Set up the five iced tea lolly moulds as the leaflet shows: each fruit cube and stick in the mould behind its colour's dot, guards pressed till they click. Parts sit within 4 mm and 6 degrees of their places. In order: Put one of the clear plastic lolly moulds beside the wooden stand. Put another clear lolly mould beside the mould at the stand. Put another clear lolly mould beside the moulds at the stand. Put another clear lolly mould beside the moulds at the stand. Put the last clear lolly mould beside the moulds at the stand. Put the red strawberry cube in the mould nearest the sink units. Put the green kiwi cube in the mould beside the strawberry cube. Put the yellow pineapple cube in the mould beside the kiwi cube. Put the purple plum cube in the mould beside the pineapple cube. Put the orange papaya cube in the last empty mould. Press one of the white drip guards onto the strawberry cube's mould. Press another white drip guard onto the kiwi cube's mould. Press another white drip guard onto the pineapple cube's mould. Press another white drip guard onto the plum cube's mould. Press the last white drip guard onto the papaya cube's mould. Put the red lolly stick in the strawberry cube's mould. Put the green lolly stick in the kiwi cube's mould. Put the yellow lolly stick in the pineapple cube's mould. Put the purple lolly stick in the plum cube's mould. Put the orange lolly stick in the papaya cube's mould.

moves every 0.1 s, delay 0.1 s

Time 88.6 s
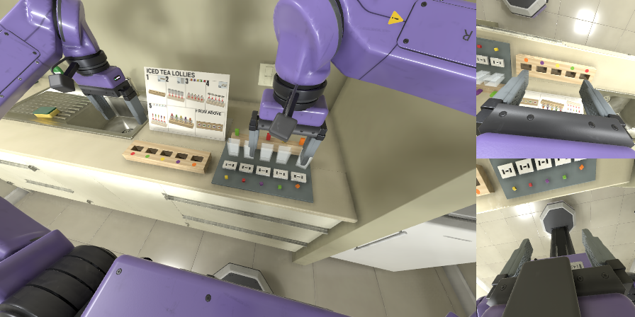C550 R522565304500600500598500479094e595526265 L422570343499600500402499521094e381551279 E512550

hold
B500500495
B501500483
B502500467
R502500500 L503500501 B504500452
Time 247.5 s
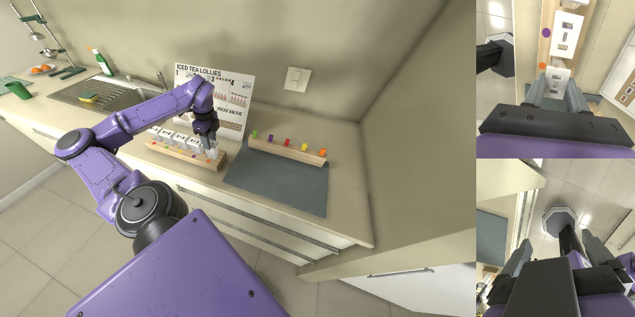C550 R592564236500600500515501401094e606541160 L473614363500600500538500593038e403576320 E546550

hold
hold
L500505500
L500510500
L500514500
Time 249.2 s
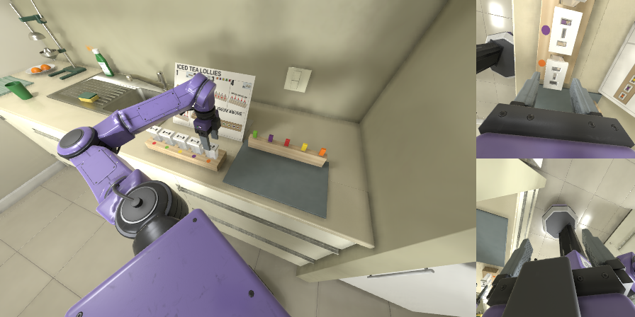C550 R592564236500600500515500401094e606542160 L476612363500600500538500593056e405575322 E546550

L565498507500501500476
L571500508
L573501507
L574501507
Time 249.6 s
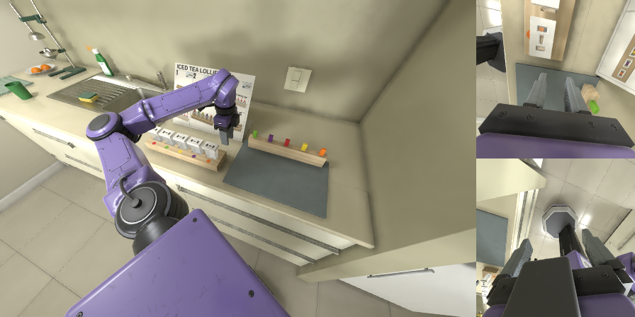C550 R592564236500600500515500401094e606541160 L494611365500600500538501592032e418573335 E546550

L574501508e564494532
L574501508e567496527
L574501508501501499500e569500522
L575501507e569498516
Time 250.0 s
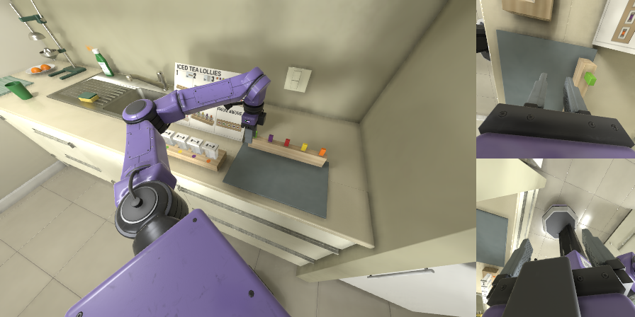C550 R592564236500600500515500401094e606541160 L517611368499600499539501592032e438570346 E546550

L574501507
L570501507
L564501506
L550501505
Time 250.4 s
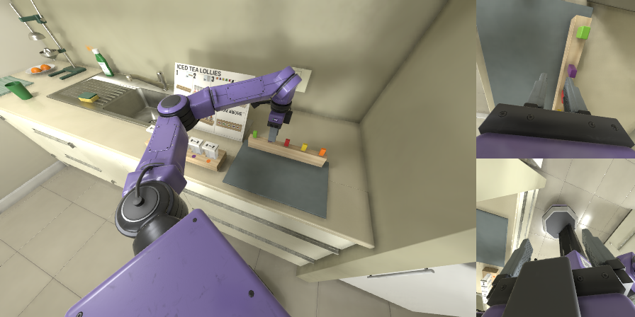C550 R592564236500600500515500401094e606541160 L540611370499600500539501592032e460569350 E546550

L536501504
L520501503
hold
hold
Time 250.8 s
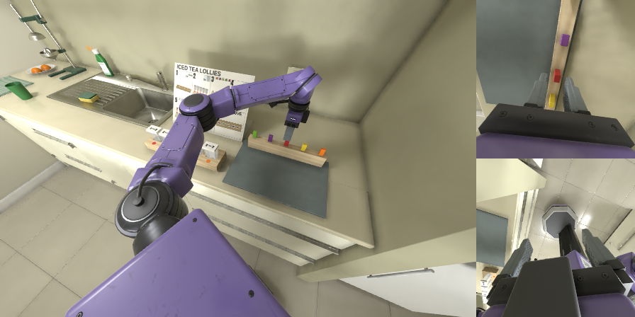C550 R592564236500600500515500401094e605542160 L553611372500600500539500592032e473568350 E546550

L501500500
hold
hold
L499505500500499500500
L499512500500498500500
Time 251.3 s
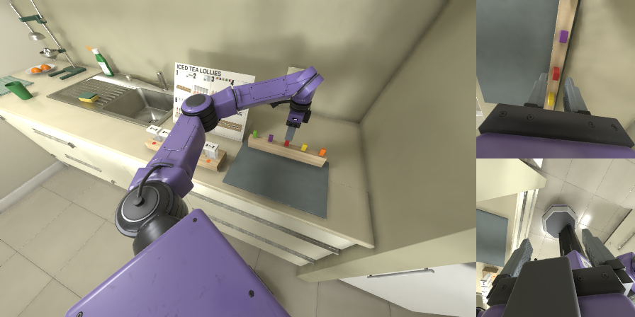C550 R592564236500600500515500401094e606542160 L554611372500600500539500592032e474568350 E546550

L499521501
L499525501
L499524500
L500518500
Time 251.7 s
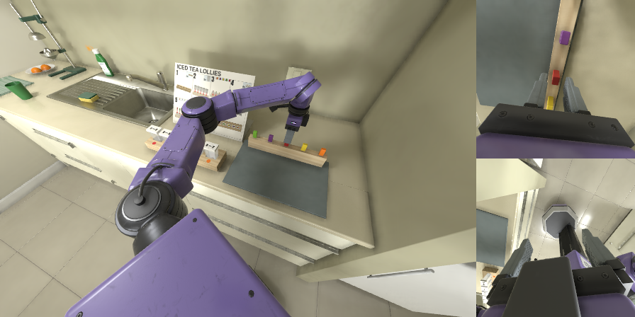C550 R592564236500600500515500401094e606542160 L554617372500600500538500593032e474571350 E546550

L500511500
L500505500
hold
L500501500500500500477
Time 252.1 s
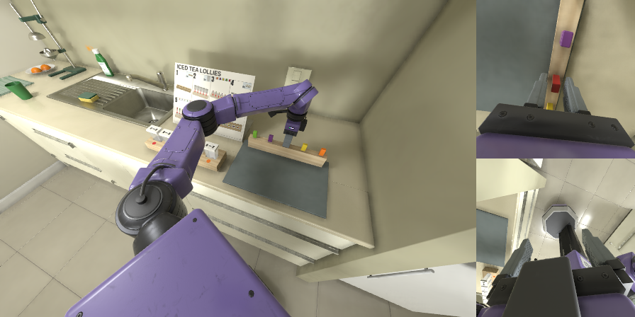C550 R592564236500600500515500401094e606542160 L554621372500600500538500593032e473573350 E546550

L500500500
hold
hold
L500499500
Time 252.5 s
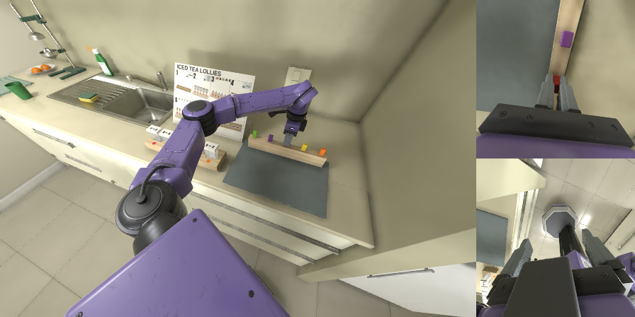C550 R592564236500600500515500401094e606542160 L554621372500600500538500593012e473573350 E546550

L500494500500500500496
L500487500
L500474500
L500461499
L500451499
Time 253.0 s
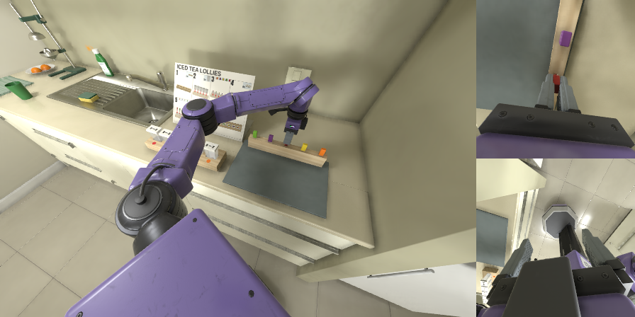C550 R592564236500600500515500401094e606542160 L554618372500600500538500593012e473571350 E546550

L498448499
L492452500
L484459502
L480471503
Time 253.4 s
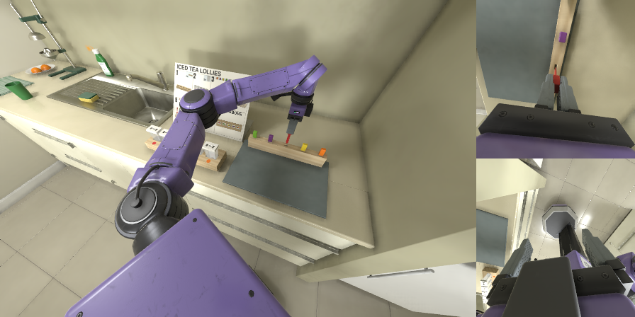C550 R592564236500600500515500401094e606542160 L554605372500600500538500593012e474564349 E546550

L481482502
L487491501
L493496501
hold
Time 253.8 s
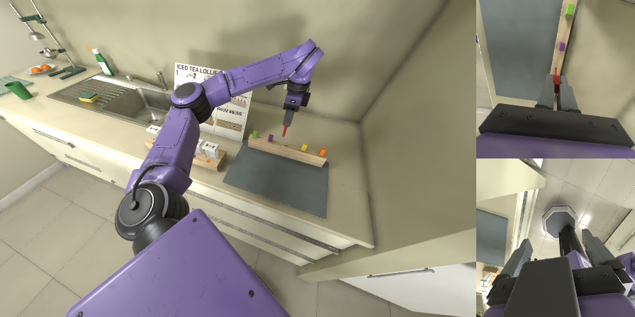C550 R592564236500600500515500401094e606542160 L548595373500600500538499593012e470560349 E546550

hold
hold
hold
hold
L494499501
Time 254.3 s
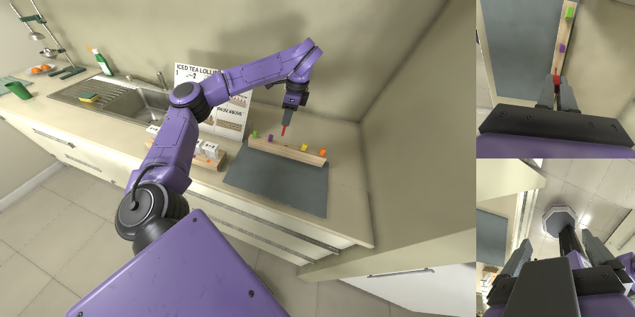C550 R592564236500600500515500401094e606542160 L547595373500600500538500593012e469560349 E546550

L486499502
L470499504
L455499505
L441499507
